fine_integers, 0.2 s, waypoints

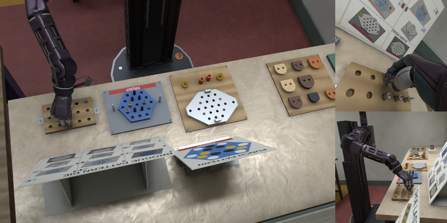R 461 -476 836, 7 -4 -100, 91 -40 8, 2, tips 13 32 104, 20 46 105, 5 46 105, -8 34 53, -18 33 49. Base. Camera 964 -362 1908, -38 20 -90, 29 95 9
46131,-47564,83615,25745,16729,668,163,1279,3165,10368,2022,4619,10529,525,4557,10494,-825,3395,5341,-1768,3253,4881,0,0,0

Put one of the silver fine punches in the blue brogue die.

46026,-47189,88050,25743,16726,676,0,1430,4174,10010,1830,4003,10332,510,4129,10298,-823,3391,5073,-1685,3255,4595,12,11,2
